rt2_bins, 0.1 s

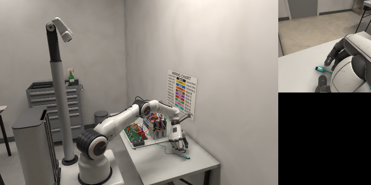R 714 131 45, 33 -36 -87, -73 -68 0, 16, tips 24 40 155, 24 93 157, 9 62 105, -14 57 94, -30 55 85. Base. Camera 17 -750 814, 34 89 -29, 93 -36 -1

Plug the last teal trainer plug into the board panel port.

0 127 125 127 128 128 128 226 128 128 128 128 128 128 128 128 128 128 128 128 128 128 128 128 128 128
